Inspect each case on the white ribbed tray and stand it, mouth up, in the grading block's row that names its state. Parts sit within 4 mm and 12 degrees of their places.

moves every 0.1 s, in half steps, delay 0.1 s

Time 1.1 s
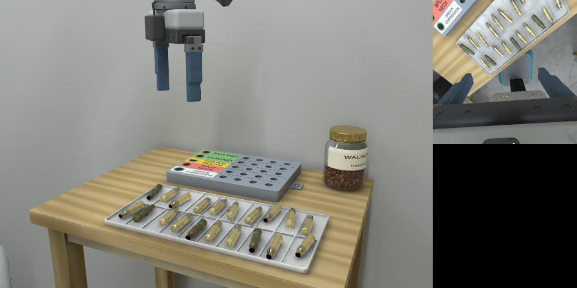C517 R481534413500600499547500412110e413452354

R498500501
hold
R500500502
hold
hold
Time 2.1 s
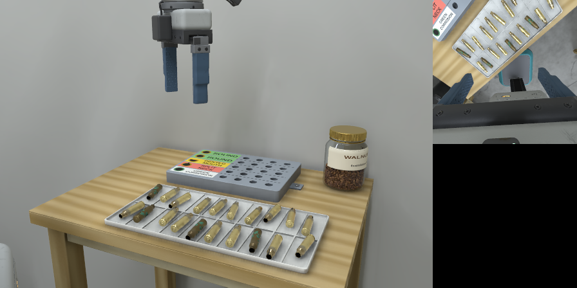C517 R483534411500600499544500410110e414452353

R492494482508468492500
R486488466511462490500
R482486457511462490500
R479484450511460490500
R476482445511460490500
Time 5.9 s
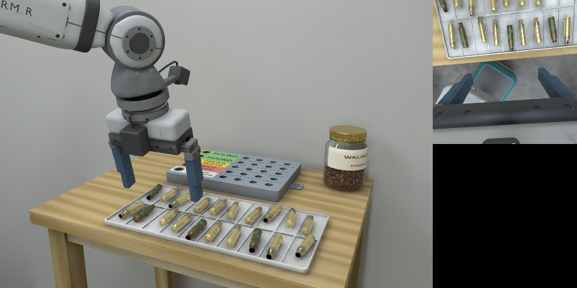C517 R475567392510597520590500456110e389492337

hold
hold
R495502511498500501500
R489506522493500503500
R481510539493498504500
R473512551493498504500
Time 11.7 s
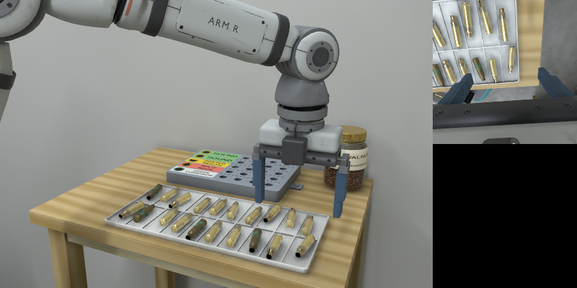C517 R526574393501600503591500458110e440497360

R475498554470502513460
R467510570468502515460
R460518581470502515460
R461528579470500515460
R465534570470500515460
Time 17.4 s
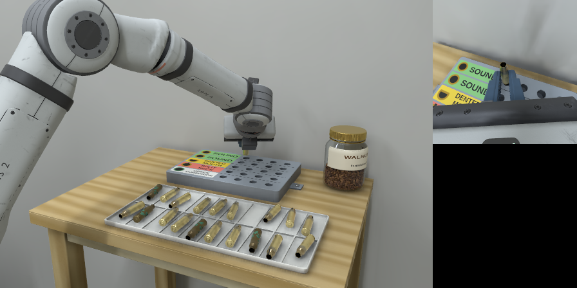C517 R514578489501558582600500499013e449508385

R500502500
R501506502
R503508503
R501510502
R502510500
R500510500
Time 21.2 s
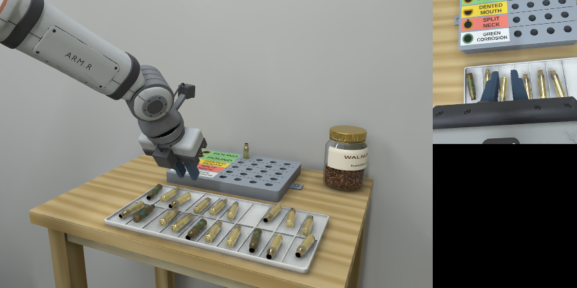C517 R481580439524581553590502456020e410490350

R479530476486518505500
R490524489489514504500
R497514497491508502500
hold
hold
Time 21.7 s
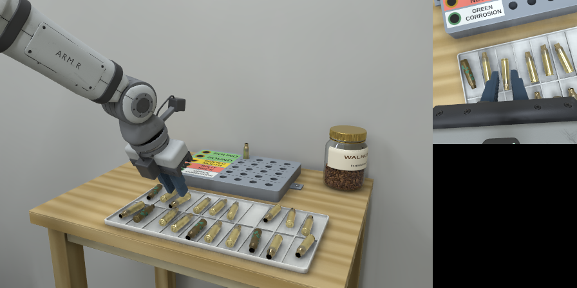C517 R477586435527587541584499446020e408490349

hold
R500506500
R500514498
R500520498
R500520500
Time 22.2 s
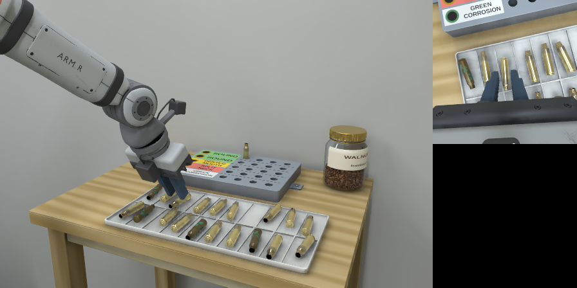C517 R477588435527587541584499446020e408490349

R500514500
R500508500
hold
hold
R500500500502500500490
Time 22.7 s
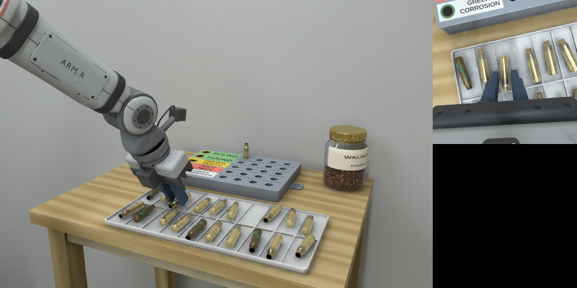C517 R477590435527587541584499446020e409490351

hold
hold
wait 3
R500492500499504504500
R501482502500510510500
R505474505499516520500
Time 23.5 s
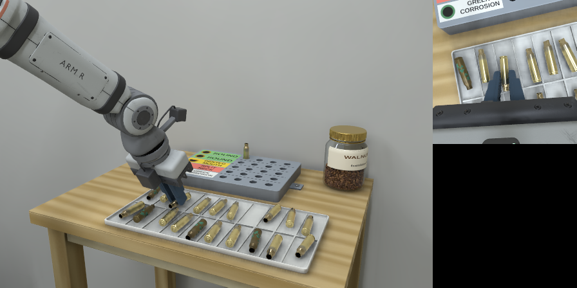C517 R477590435527587541583501445012e409490350

R510472509500522527500
R519470515499526531500
R524468520499526531500
R528472527498526533500
R532476528499524531500
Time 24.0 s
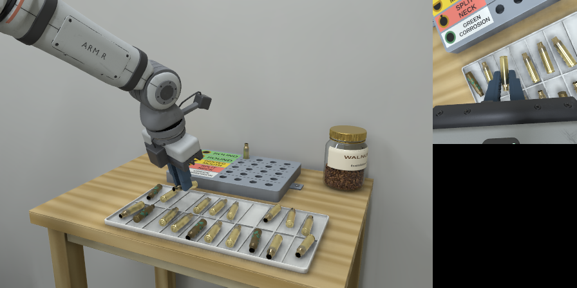C517 R480583438514592537569518430012e414491355

R536478531499524531500
R536480531499526531500
R537484534499526531500
R537488534501526531500
R537490534501526531500
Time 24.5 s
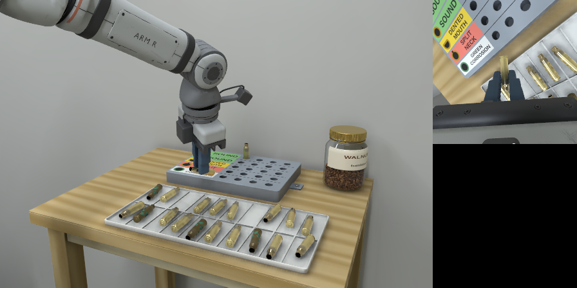C517 R489577446496594534544532416012e426494365

R535490533499524531500
R535492535499524531500
R537494535499526531500
R537494535501526531500
R537494535501526529500
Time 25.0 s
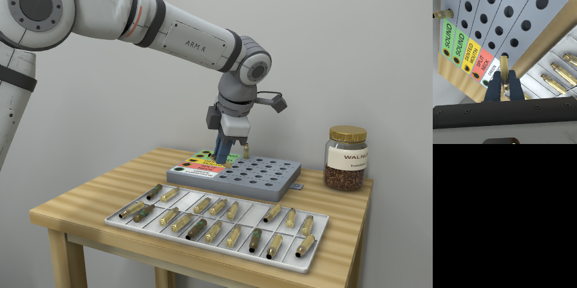C517 R499575454478591536514540409012e441501376

R535496535499526529500
R535498535499524531500
R534500537501524531500
R534500537501526531500
R532498536499526531500
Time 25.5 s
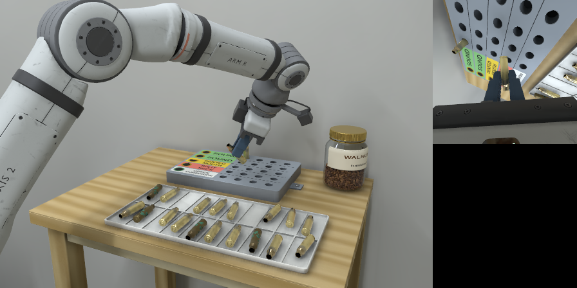C517 R508574464464583543482539410012e455511384

R534500537499526531500
R534504539501526531500
R532504540501526531500
R530504540501526531500
R530506540499526531500
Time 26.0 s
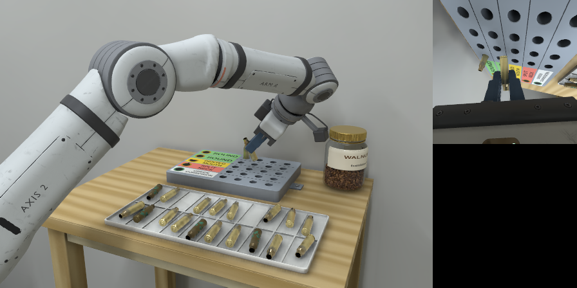C517 R517575473453572552452529417012e468525390

R524508539499524531500
R520510538501524531500
R515510530501526531500
R510508525499526529500
R504506517500524527500
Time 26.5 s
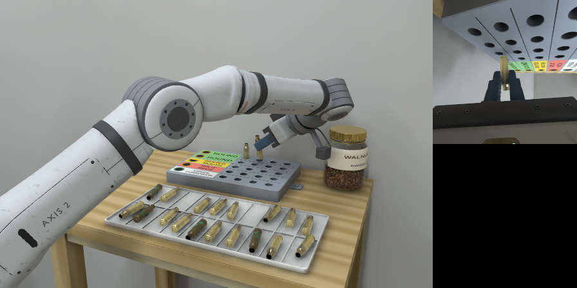C517 R523577483448558563429512430012e476537395

R501504513501518523500
R501502504501512513500
hold
R498498500500500500500
hold
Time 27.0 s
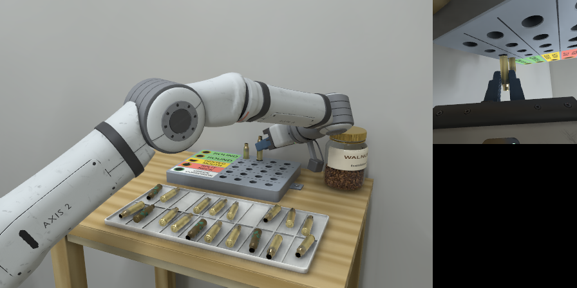C517 R523578486449550570419500441012e476537394

hold
hold
R500504502
R499508504
R499510504
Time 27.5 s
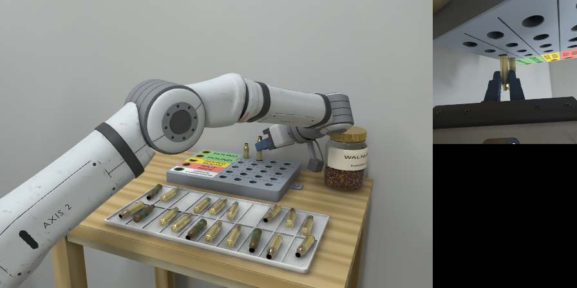C517 R523579486449550569420500441012e477537394

R500510502
R500512500
R500512500
R498510500
R498510500
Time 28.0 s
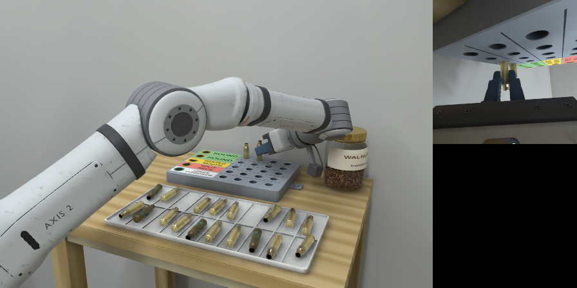C517 R523582487449550569420500441012e477538395

R500510500
R500510500
R500508500
R499504498500500500507
R498502500
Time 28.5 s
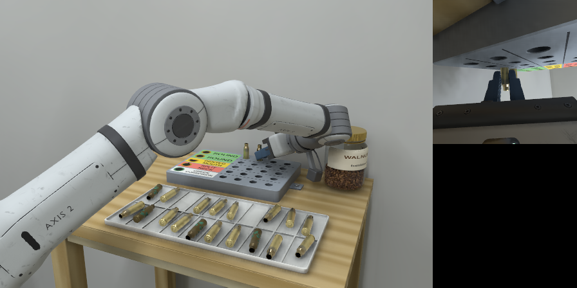C517 R523584487449550569420500441012e477539395

hold
R500500500
hold
hold
R500500500
hold
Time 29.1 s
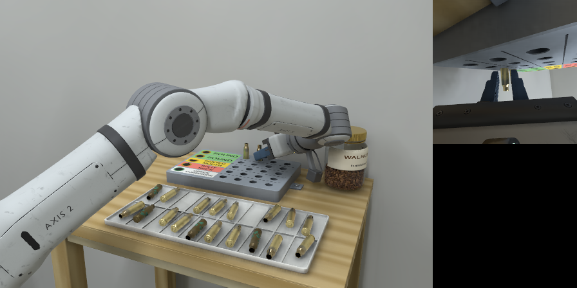C517 R523585486449550569420500441019e477539395

hold
R502494492499496498500
R505488487497490495500
R505484479496480491500
R500482475495472486500
R491480467494466484500
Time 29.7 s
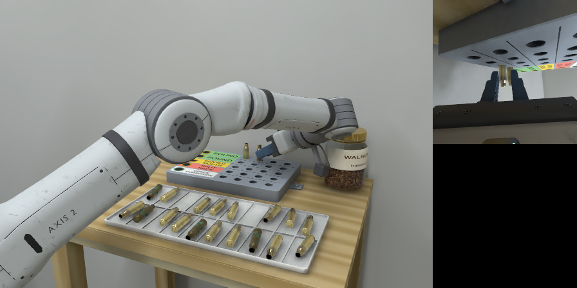C517 R524582483444554563426502433019e479541395

R483478461494464484500
R475482459494464484500
R468484462494464484500
R462486462495464485500
R461490464495464485500
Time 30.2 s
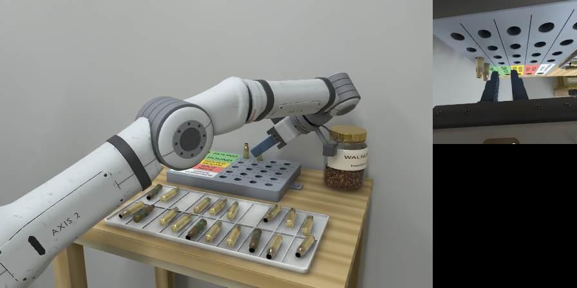C517 R519578474437566541451507413019e479544397

R459494466495464485500
R458494468497464485500
R456496467497464485500
R456496467497462485500
R456498471499462487500
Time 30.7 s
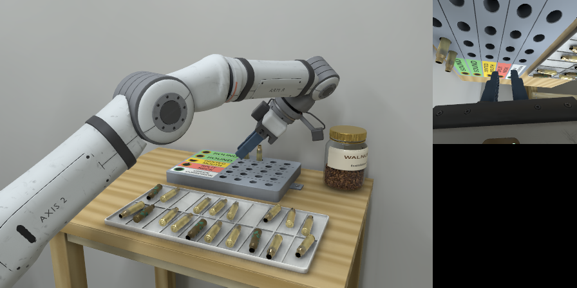C517 R508576465437575519482509402019e472535397

R456500471499462487500
R456500471500462490500
R453500472500462490500
R455504473500462492500
R455504473500462492500
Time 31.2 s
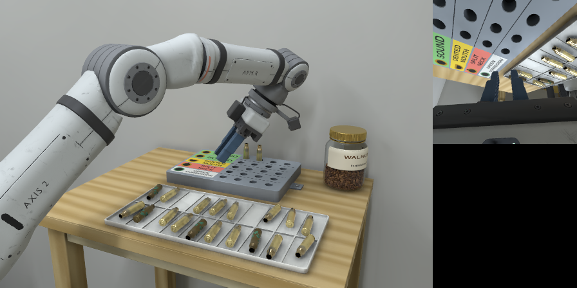C517 R496576458442581498517509402019e462525397

R455504473499462494500
R455504473499462494500
R455508475499460496500
R455510475499460496500
R454512477497462497500
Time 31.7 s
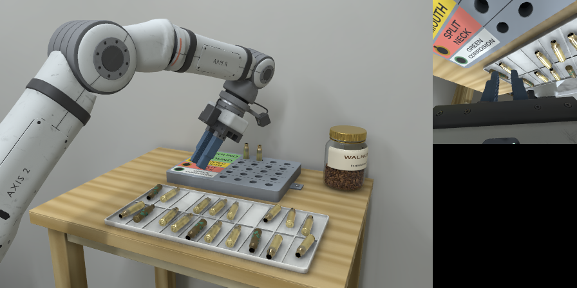C517 R485578451450584479550508414019e452516396

R454512477497462497500
R460516480494460499500
R465518481494460499500
R475520486492462498500
R482518490492464498500
